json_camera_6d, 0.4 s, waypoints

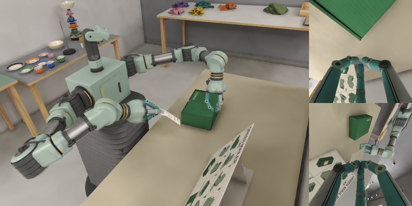R 7 33 953, 75 1 66, 34 -86 -37, 0, tips 0 -9 147, 6 4 147, -7 4 147. L 305 28 1155, 5 95 31, 74 -24 63, 9, tips 0 12 146, 11 -7 147, -11 -6 147. Base. Camera 878, -8 -81 -58
{"right": {"position": [0.007, 0.033, 0.953], "rotation": [-0.567, -0.505, 0.651, 0.339, -0.863, -0.374], "gripper": 0.000, "thumb": [0.000, -0.009, 0.147], "index": [0.006, 0.004, 0.147], "middle": [-0.007, 0.004, 0.147]}, "left": {"position": [0.305, 0.028, 1.155], "rotation": [-0.670, -0.196, 0.716, 0.741, -0.238, 0.628], "gripper": 0.009, "thumb": [0.000, 0.012, 0.146], "index": [0.011, -0.007, 0.147], "middle": [-0.011, -0.006, 0.147]}, "base": [0.000, 0.000, 0.000]}

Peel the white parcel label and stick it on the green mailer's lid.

{"right": {"position": [0.008, -0.006, 0.998], "rotation": [-0.614, -0.492, 0.617, 0.344, -0.871, -0.351], "gripper": 0.000, "thumb": [0.000, -0.003, 0.145], "index": [0.001, 0.000, 0.144], "middle": [-0.001, 0.001, 0.144]}, "left": {"position": [0.302, 0.026, 1.158], "rotation": [-0.830, -0.180, 0.527, 0.557, -0.228, 0.799], "gripper": 0.000, "thumb": [0.000, 0.004, 0.146], "index": [0.004, -0.002, 0.147], "middle": [-0.004, -0.002, 0.147]}, "base": [0.000, 0.000, 0.000]}
